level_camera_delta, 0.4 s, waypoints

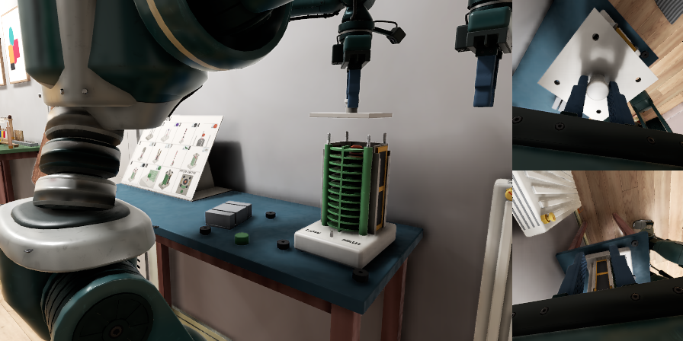R 357 -18 519, 1 100 0, -65 0 -76, 33. L 200 -19 690, -1 100 0, -18 0 -98, 28. Base. Camera 285, 0 18 98, 100 0 0

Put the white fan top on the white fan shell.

R501501500 L510520488500500499492 B500500500
